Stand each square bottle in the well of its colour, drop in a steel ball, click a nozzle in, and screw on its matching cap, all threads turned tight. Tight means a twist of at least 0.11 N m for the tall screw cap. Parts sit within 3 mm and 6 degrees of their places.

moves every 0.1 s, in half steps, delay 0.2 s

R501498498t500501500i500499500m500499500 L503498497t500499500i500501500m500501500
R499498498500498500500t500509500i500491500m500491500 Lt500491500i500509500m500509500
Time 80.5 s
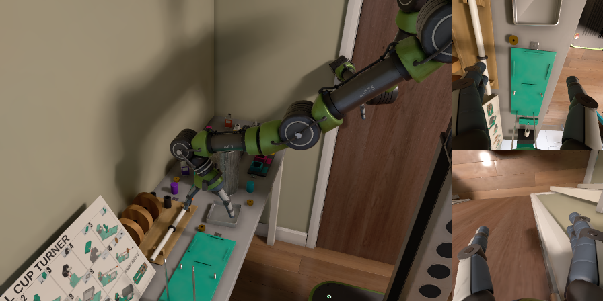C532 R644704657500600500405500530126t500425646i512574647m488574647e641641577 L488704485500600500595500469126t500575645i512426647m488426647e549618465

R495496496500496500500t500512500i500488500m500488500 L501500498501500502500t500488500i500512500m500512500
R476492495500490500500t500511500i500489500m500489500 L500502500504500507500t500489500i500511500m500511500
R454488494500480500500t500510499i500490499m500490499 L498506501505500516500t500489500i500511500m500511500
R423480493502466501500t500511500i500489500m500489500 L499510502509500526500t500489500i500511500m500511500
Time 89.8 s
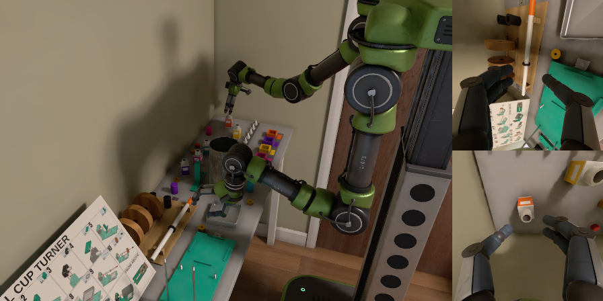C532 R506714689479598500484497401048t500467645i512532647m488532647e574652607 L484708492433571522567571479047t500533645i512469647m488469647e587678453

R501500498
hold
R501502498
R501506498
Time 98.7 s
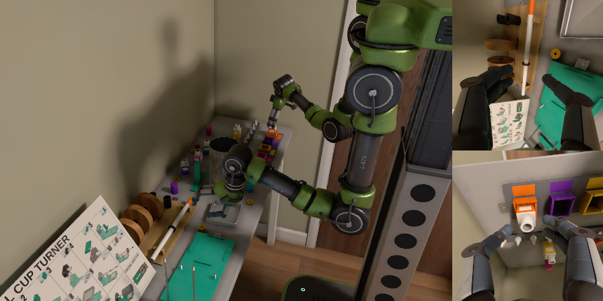C532 R558718663480598502469496405048t500467645i512532647m488532647e609677572 L484708491432571522567571479047t500533645i512469647m488469647e587678453

R364462492495498482500
R353474489495500482500
R357486488495500482500
R371496486496500484500
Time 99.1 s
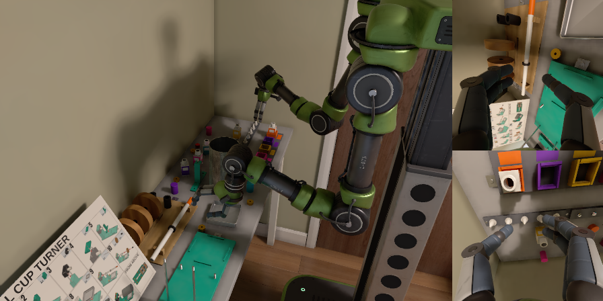C532 R539710662489599500469496405048t500467645i512532647m488532647e599674581 L484708491433571522567571479047t500533645i512469647m488469647e587678453

R405512490498500487500
R440522492
R470524495
R489518497
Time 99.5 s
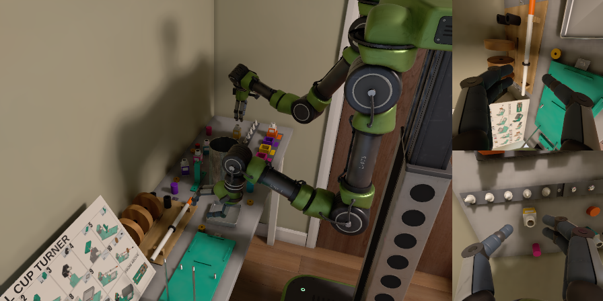C532 R519711660499600497469497405048t500467645i512532647m488532647e581666590 L483708491433571522567571479047t500533645i512469647m488469647e588678453

hold
R501504498500500500500
hold
hold
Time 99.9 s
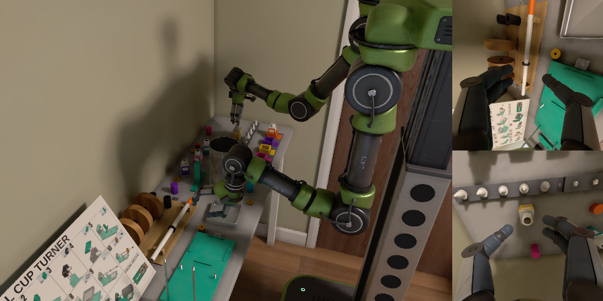C532 R516714660499600497469497405048t500467645i512532647m488532647e578664591 L484708491433571522567571479047t500533645i512469647m488469647e588678453

hold
R502502499
R502512499
R502532499
R502552499
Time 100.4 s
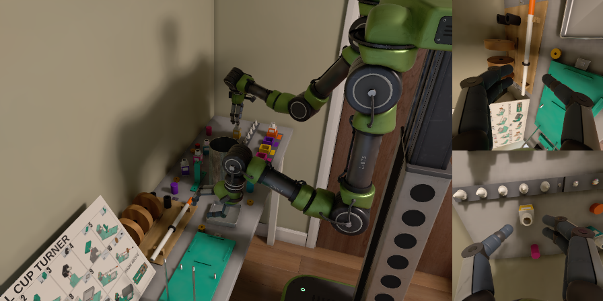C532 R516714660499600497469497405048t500467645i512532647m488532647e578664591 L484708491433571522567571479047t500533645i512469647m488469647e588678453

R502564499
R502562499
R502546499
R502528499
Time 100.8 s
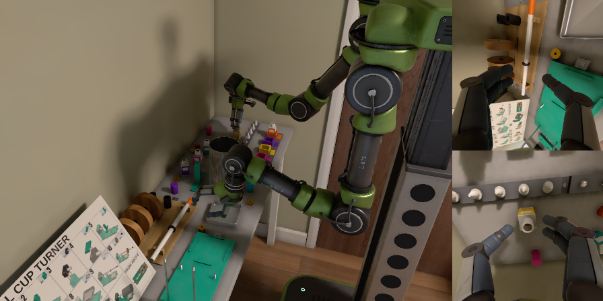C532 R516722660500600497469497405048t500467645i512532647m488532647e578664591 L484708491433571522567571479047t500533645i512469647m488469647e588678453

hold
hold
hold
R501500498502500501500t500504501i500496500m500496500
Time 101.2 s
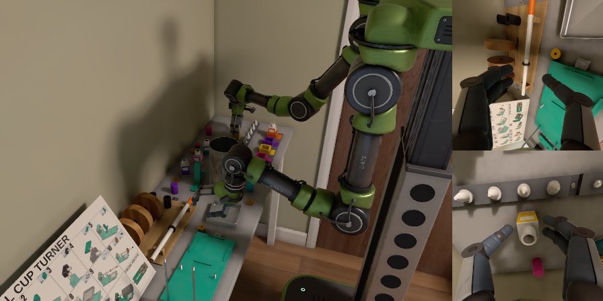C532 R516728660499600497469497405048t500467645i512532647m488532647e578664591 L484708491433571522567571479047t500533645i512469647m488469647e588678453

R501502498i500495500m500495500
Rt500504500i500495500m500495500
Rt500505500i500495500m500495500
Rt500506500i500495500m500495500
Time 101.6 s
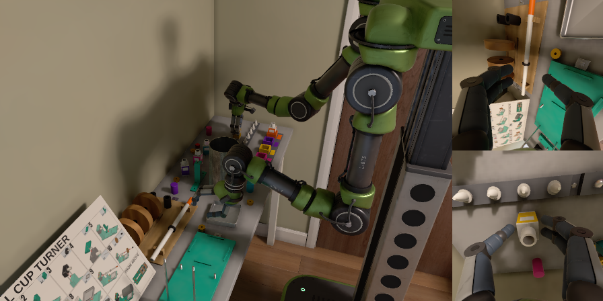C532 R516729660499600498469498405040t500471646i512528647m488528647e578664591 L484708491433571522567571479047t500533645i512469647m488469647e588678453

Ri500495500m500495500
Rt500505500i500495500m500495500
Rt500503500i500495500m500495500
R502494499t500504499i500498499m500498499
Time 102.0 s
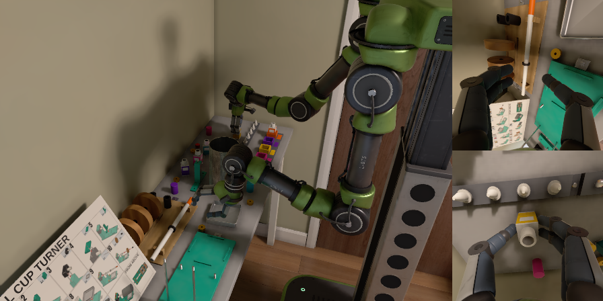C532 R516729660499600498469498405030t500476646i512523647m488523647e578664591 L484708491433571522567571479047t500533645i512469647m488469647e588678453

R502486499t500509497i500494498m500494498
R506470495t500515494i500490496m500490496
R510452486502502501500t500516494i500488496m500488496
R526438468
R543434446502500501500
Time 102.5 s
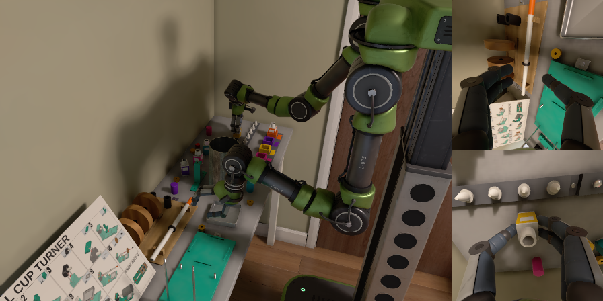C532 R516727660499600498469498405028t500478645i512522647m488522647e579664590 L484708491433571522567571479047t500533645i512469647m488469647e588678453

R567440424
R585450407
R598466398
R603480395
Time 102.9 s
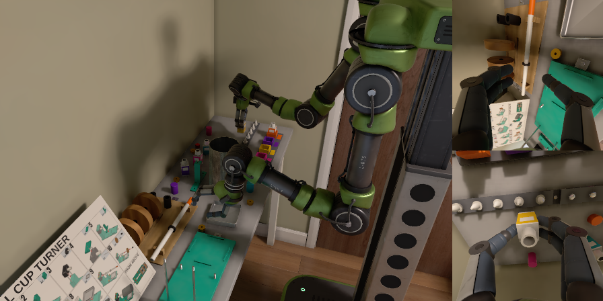C532 R522717653499600499468499405027t500478645i512522646m488522646e586669584 L484708491433571522567571479047t500533645i512469647m488469647e588678453

R597496400
R586508411
R563522436
R542530458
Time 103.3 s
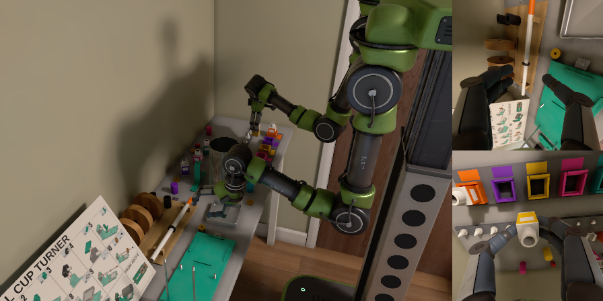C532 R540713634498600500468499405027t500478645i512522646m488522646e606677567 L484708491433571522567571479047t500533645i512469647m488469647e587678453

R521528479
R509520490498500499500
hold
R502504499
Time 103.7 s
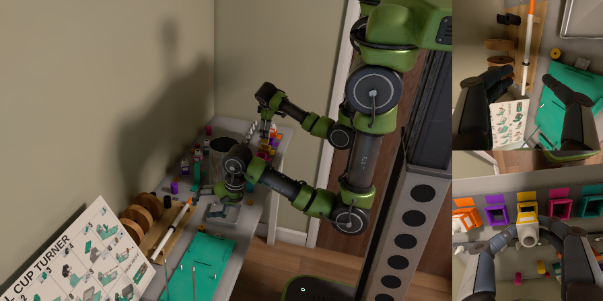C532 R547717627499600499468499405027t500478645i512522646m488522646e612678563 L484708491433571522567571479047t500533645i512469647m488469647e587678453

hold
hold
hold
R502502501
